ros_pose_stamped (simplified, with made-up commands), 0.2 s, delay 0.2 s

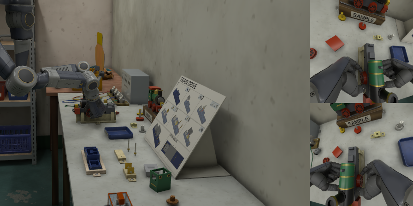R 427 211 54, -63 55 -55, 74 22 -64, 22, tips 7 23 123, 15 74 125, 6 45 63, -10 43 56, -22 42 51. L 405 261 54, -1 -85 -53, -66 -39 64, 21, tips 6 -23 123, 16 -74 125, 6 -45 63, -11 -43 56, -22 -42 51. Base. Camera 1004 -1508 517, -15 96 -22, 98 17 5
right_pose: {position: {x: 0.4275, y: 0.2107, z: 0.0543}, orientation: {x: -0.623, y: -0.620, z: 0.035, w: 0.475}}
right_gripper: {position: 0.0217}
right_thumb: {thumb_x: 0.0070, thumb_y: 0.0231, thumb_z: 0.1234}
right_index: {index_x: 0.0148, index_y: 0.0742, index_z: 0.1248}
right_middle: {middle_x: 0.0061, middle_y: 0.0453, middle_z: 0.0630}
right_ring: {ring_x: -0.0101, ring_y: 0.0426, ring_z: 0.0562}
right_little: {little_x: -0.0219, little_y: 0.0421, little_z: 0.0510}
left_pose: {position: {x: 0.4046, y: 0.2605, z: 0.0536}, orientation: {x: 0.818, y: -0.311, z: 0.166, w: 0.454}}
left_gripper: {position: 0.0211}
left_thumb: {thumb_x: 0.0060, thumb_y: -0.0230, thumb_z: 0.1233}
left_index: {index_x: 0.0162, index_y: -0.0735, index_z: 0.1253}
left_middle: {middle_x: 0.0064, middle_y: -0.0447, middle_z: 0.0627}
left_ring: {ring_x: -0.0105, ring_y: -0.0425, ring_z: 0.0561}
left_little: {little_x: -0.0223, little_y: -0.0415, little_z: 0.0510}
base: {forward: 0.0000, left: 0.0000, turn_left: 0.000}

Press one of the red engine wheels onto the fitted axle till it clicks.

right_pose: {position: {x: 0.4371, y: 0.1824, z: 0.0581}, orientation: {x: -0.616, y: -0.642, z: 0.044, w: 0.455}}
right_gripper: {position: 0.0347}
right_thumb: {thumb_x: 0.0119, thumb_y: 0.0132, thumb_z: 0.1234}
right_index: {index_x: 0.0148, index_y: 0.0820, index_z: 0.1247}
right_middle: {middle_x: 0.0061, middle_y: 0.0438, middle_z: 0.0690}
right_ring: {ring_x: -0.0101, ring_y: 0.0411, ring_z: 0.0602}
right_little: {little_x: -0.0214, little_y: 0.0406, little_z: 0.0535}
left_pose: {position: {x: 0.3988, y: 0.2761, z: 0.0613}, orientation: {x: 0.822, y: -0.310, z: 0.166, w: 0.447}}
left_gripper: {position: 0.0346}
left_thumb: {thumb_x: 0.0107, thumb_y: -0.0130, thumb_z: 0.1233}
left_index: {index_x: 0.0150, index_y: -0.0822, index_z: 0.1253}
left_middle: {middle_x: 0.0064, middle_y: -0.0432, middle_z: 0.0687}
left_ring: {ring_x: -0.0105, ring_y: -0.0410, ring_z: 0.0601}
left_little: {little_x: -0.0213, little_y: -0.0395, little_z: 0.0545}
